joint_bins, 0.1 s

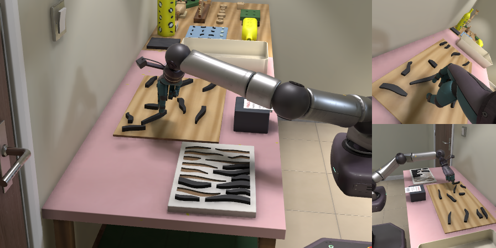R joints -39 71 -90 62 47 71 57, 702 -30 70, 13 3 -99, 24 -97 0, 19, tips 15 23 124, 15 71 126, 6 43 75, -10 40 66, -21 39 59. Torso joints 468. Base. Camera 428 1575 774, 11 -90 -42, -99 -13 2

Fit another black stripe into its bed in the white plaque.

143 131 128 112 129 136 141 49 128 128 128 128 128 128 128 128 128 128 128 128 128 128 128 128 128 128 128
